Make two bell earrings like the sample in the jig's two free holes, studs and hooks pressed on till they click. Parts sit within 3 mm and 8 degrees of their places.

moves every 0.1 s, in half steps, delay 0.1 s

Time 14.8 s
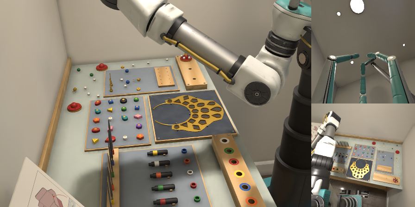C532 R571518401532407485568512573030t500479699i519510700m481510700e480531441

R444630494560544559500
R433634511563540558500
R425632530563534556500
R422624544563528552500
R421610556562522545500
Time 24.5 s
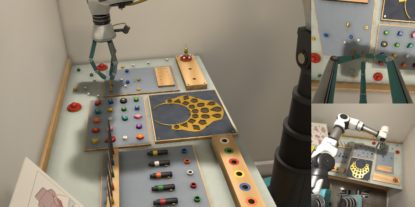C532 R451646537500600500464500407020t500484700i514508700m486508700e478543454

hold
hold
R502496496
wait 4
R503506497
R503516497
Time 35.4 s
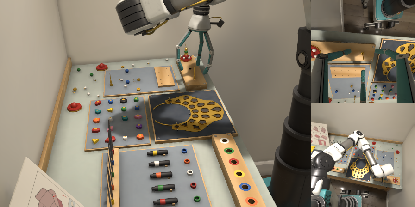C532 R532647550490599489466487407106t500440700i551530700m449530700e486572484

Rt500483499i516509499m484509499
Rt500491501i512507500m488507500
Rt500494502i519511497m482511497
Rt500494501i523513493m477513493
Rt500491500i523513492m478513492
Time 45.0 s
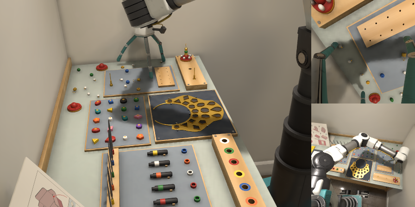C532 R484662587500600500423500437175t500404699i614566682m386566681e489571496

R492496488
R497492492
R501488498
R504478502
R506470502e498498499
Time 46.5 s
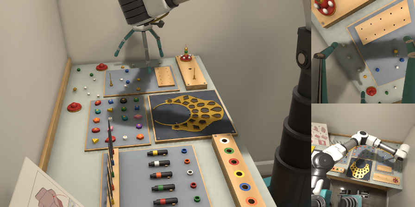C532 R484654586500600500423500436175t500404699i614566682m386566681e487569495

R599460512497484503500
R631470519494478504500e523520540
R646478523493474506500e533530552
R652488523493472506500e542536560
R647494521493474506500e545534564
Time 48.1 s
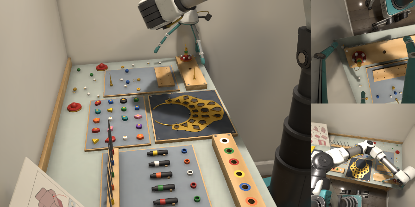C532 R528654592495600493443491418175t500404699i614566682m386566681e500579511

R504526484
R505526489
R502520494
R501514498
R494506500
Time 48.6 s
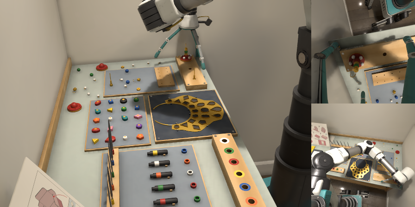C532 R528659591495600493443491418175t500404699i614566682m386566681e500580510

R483502500
R473498502
R467496502
R469496502
R474498500e495500491
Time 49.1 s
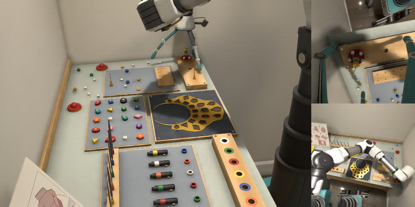C532 R523660591495600493443491418175t500404699i614566682m386566681e498579509

R486498498
hold
hold
hold
hold
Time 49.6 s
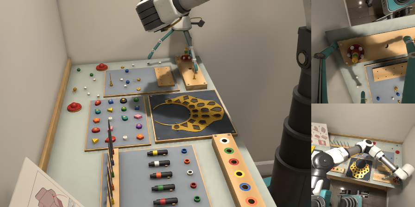C532 R521660591495600493443491418175t500404699i614566682m386566681e498579508

hold
R492496499
R482496497
R465496496
R453498494
R442498494
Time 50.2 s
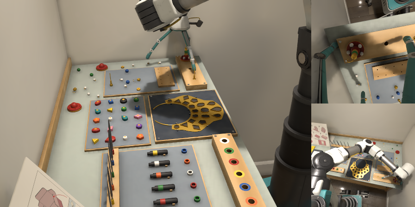C532 R517660591495600493443491418175t500404699i614566682m386566681e497578507

R438498492
R442496494
R451498493
R464498494e494498489
R472498495
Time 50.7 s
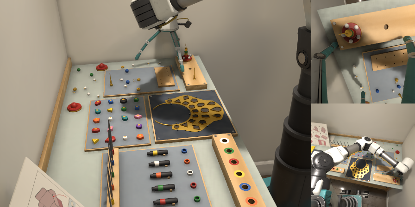C532 R504660590495600493443491418175t500403699i614566682m386566681e494575504

R486492497t500501501
R498486499
R504478500
R505470498t500499500
R503468497
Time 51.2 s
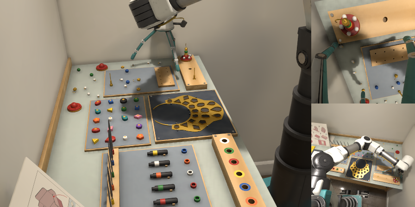C532 R503658589495600493443491418175t500404700i614566682m386566681e493575504

R503468499
R503478499
hold
hold
hold
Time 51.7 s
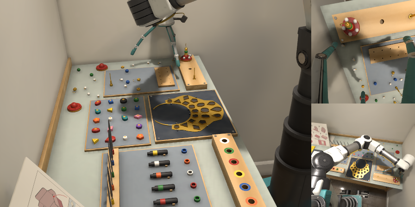C532 R503654589495600493443491418175t500403700i614566682m386566681e493573504

hold
R497494503504506495500
R493494506509514493500
R491504505512516492500
R497516503512516492500
R499518502
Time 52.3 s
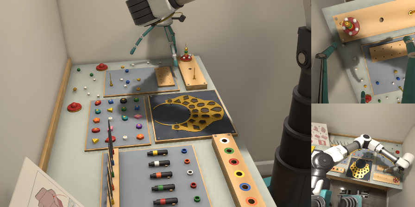C532 R502654590498600498437497422175t500403700i614566682m386566681e491572501

hold
hold
hold
hold
R502508496
R502518496
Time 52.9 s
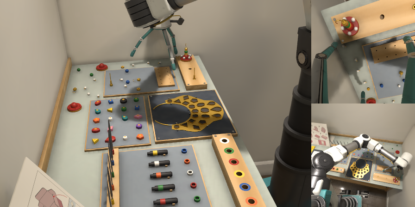C532 R502656591500600500435500424175t500403700i614566682m386566681e491573500

R502526496
R503524499e508516501
R503518499
R503512497
R499506493
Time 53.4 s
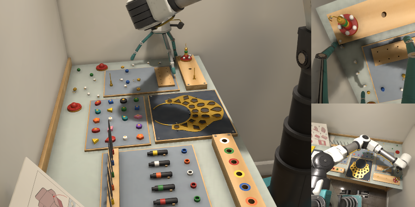C532 R502661591500600500435500424175t500403700i614566682m386566681e492575500

R494502489
R485498483
R479498478
R478496476
R479498476
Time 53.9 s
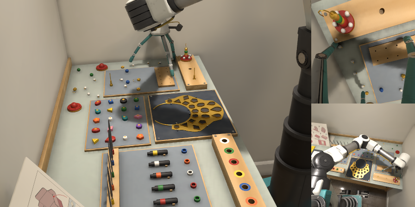C532 R498662588500600500435500424175t500403700i614566682m386566681e490574497

R484498481
R489496485
R497492492
R503486499
R504478502
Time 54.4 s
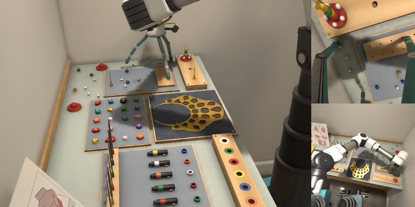C532 R496661585500600500435500424175t500403700i614566682m386566681e489573494

R504472502
R503468499
R503468499
R501476498
R503486499
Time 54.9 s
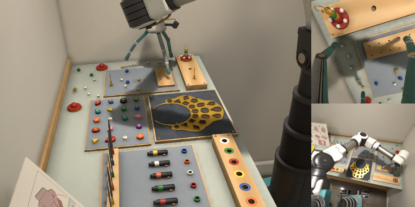C532 R496656585500600500435500424175t500403700i614566682m386566681e488571494

hold
hold
hold
R498490495t500506500i464480518m536480519
R493482491t500512500i460477518m541477519
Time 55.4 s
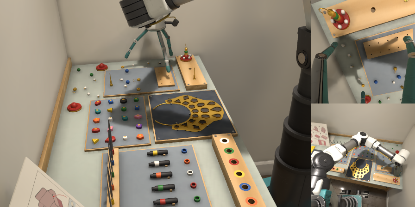C532 R496655585500600500435500424175t500408700i592554695m407554694e488571494

R485470485t500510499i469482511m532482512
R477462478t500510499i486492502m514492502e488486478
R466458471t500511500i490494500m510494500
R457456463t500512500i490494500m510494500
R447460455t500512500i490494500m510494500
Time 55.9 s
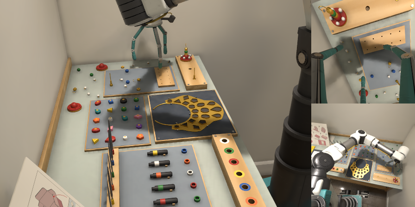C532 R491649581500600500435500424138t500426700i566538699m435538700e485567489

R439466447t500512500i489494500m510494500
R433474442t500512500i489494500m510494500
R432480440t500512500i490494500m510494500
R429484441t500512500i489494500m510494500
R429484441t500512500i489494500m510494500
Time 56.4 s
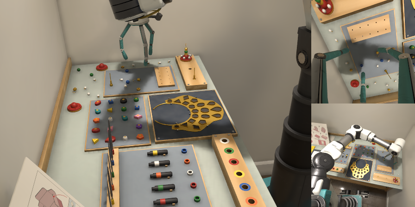C532 R477644570500600500435500424098t500446700i548528699m451528700e481559478

R427486440t500512500i490494500m510494500
R429486441t500512500i490494500m510494500
R431486442t500512500i490494500m510494500
R433486442t500512500i490494500m511494500
R438486446t500512500i490494500m511494500
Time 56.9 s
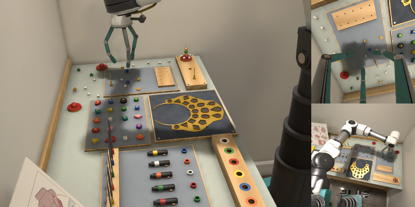C532 R462642558500600500435500424059t500467700i532518699m468518700e478552468

R441490448t500512500i490494500m511494500
R449496455t500512500i490494500m511494500
R458502461t500505500i490494500m511494500
R468512472t500504500i496497500m505497500
R482520482i496497500m504498500
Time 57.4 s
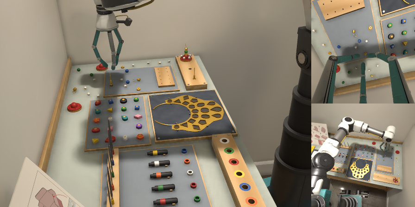C532 R451642549500600500435500424025t500481700i517510699m484509700e478548463

R493524491t500509498i491495497m509495497
R498522495t500501500i498499500m502499500
hold
hold
hold
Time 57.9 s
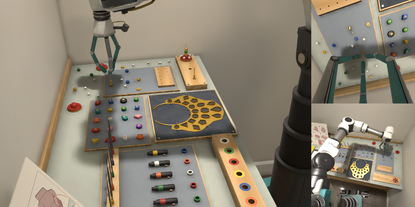C532 R450646548500600500435500424019t500484700i514508699m487508700e478549463

R504498500
Rm499500500
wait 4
R503496499
hold
hold
R503504499
R505514498e502518505
R505530498
R505540498
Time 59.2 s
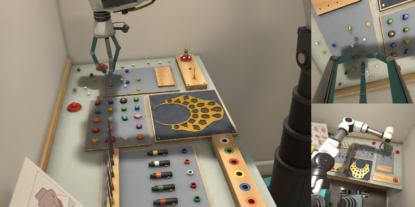C532 R450647549500600500435500424020t500484700i514508699m486508700e478551463

R503542497
R503540497
R503532499
R503524497
R503514499
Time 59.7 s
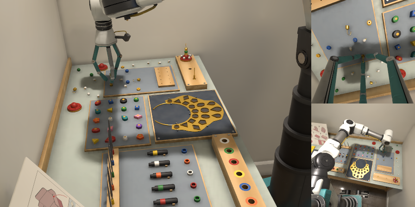C532 R450656548500600500435500424020t500484700i514508699m486508700e479554465

hold
hold
hold
hold
Rt500505500i496498500m505497500
hold
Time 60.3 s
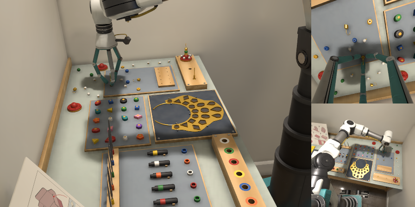C532 R450657548500600500435500424014t500487700i512507699m488506700e479555465

Rt500505500i496498500m505497500
Rt500505500i496498500m505497500
Rt500505500i496498500m505497500
Rt500505500i496498500m505497500
Rt500502499i498499499m503499499
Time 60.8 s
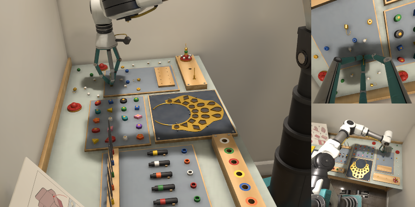C532 R450657548500600500435500424003t500493700i508505700m494503700e479555465

Rt500505497i493496496m508496496
Rt500508496i489493495m511493494
hold
Ri489494496m510495496
hold
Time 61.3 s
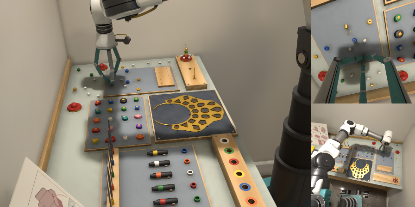C532 R450657548500600500435500424001t500494699i508504699m495502699e479555465

hold
R503470499
R513446501
R551434512
R600442526
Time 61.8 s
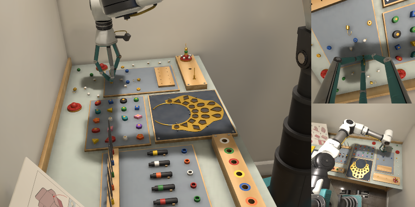C532 R452652549500600500435500424001t500494699i508505699m495503699e478552464

R643458541
R664472548
R673484551
R678488551
R678490551e513552557
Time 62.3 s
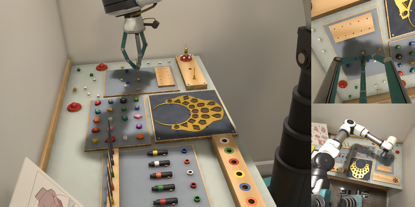C532 R487646559499600500435500424001t500494699i508505699m495503699e479555468

R680490552e518560566
R678492551e525564575
R672494549e531562582
R655502544e535558579
R630514536e534552570
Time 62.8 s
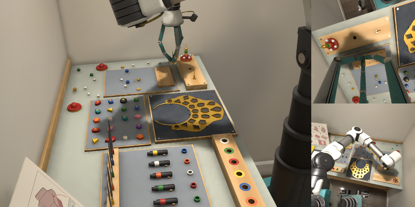C532 R521645570500600500435500424001t500494699i508505699m495503699e484567484

R590530524e527542546
R551538512501500498500e519532523
R520532504
hold
hold
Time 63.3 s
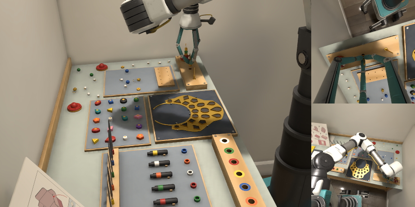C532 R530651572500600500435500424001t500494699i508505699m495503699e488574491

hold
Rt500506498m511496495
hold
hold
R503498499499500502500
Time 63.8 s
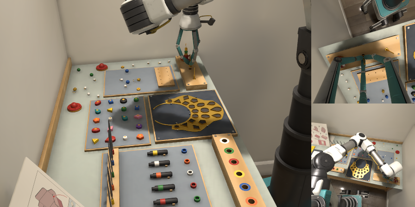C532 R530651572500600500435500424001t500494699i508504699m495503699e488574490

R504502500496500505500
R506504502493500508500
R507506503
R506508502
R503510499
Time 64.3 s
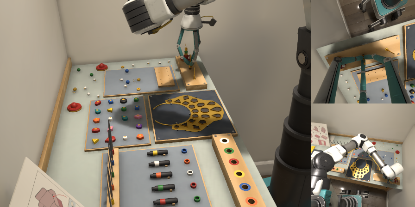C532 R530653573497600497435496424001t500494699i508504699m495503699e490575494

R503510499
R503510499m510496496
R503508499
R503508499
R503508497
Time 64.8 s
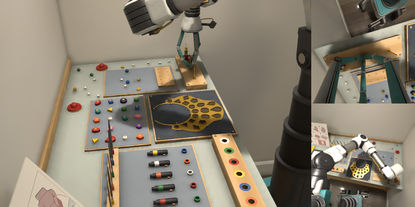C532 R530655573497600497435496424001t500494699i508505699m495503699e490576494

R503496499
hold
Rt501506498i488493495m510495496
hold
hold
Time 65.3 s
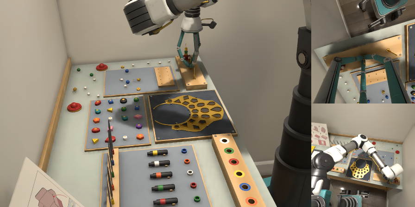C532 R530655573497600497435496424001t500494699i508504699m495503699e490576494

hold
R503492499
R503488499
R503484499
R503484499
hold
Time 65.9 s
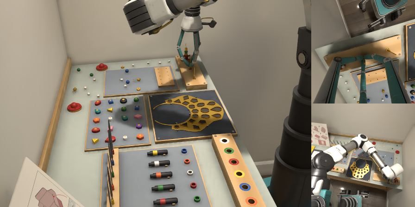C532 R530653573497600497435496424001t500494699i508504699m495503699e490575494

hold
hold
hold
R501498498
R499502497499500497500
R499506497
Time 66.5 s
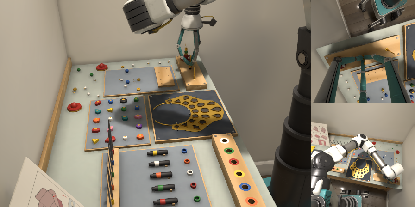C532 R530652573497600497435496424001t500494699i508504699m495503699e490575494

R499508497
R501508498
R501510498
R503510499
R503510499
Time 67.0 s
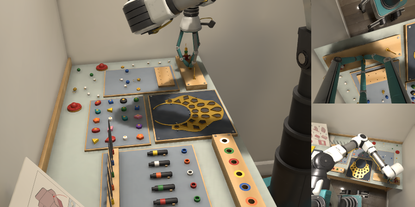C532 R530655572498600496435496424001t500494699i508504699m495503699e490575494

R503508499
hold
hold
hold
Rt501504499i490496497m507497498
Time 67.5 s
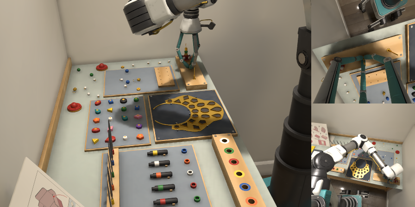C532 R530656572498600496435496424001t500494699i508504699m495503699e490576494

Rt500502500i497499499m502499499
Rt500499500i501500500m499500500
Ri501500500m499501500
Rt500498500i502501500m499501500
Rt500498500i502501500m498501500
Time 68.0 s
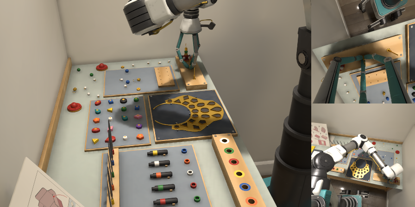C532 R530656572498600496435496424005t500492699i510505699m493504700e490576494

Rt500494500i505503500m494503500
Rt500493500m493504500
Rt500494500
Rm497502500
hold
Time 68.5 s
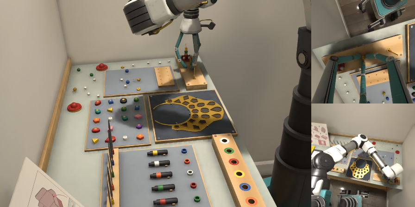C532 R530656572498600496435496424021t500483699i515508700m485509700e490576494

hold
R501482498
R501464498
R503444499
R503434499
R503438499
